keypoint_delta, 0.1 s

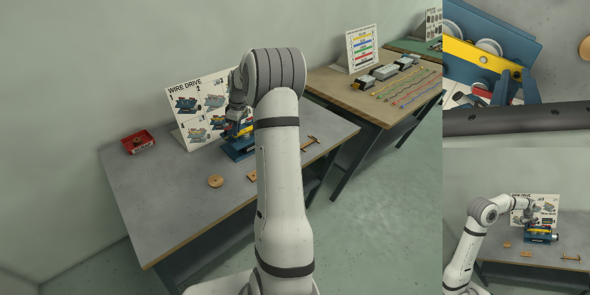R 62 556 687, 0 100 0, -44 0 -90, 15. Base. Camera 696, 0 69 73, 100 0 0

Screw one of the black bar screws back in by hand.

R500499499482501504518501497
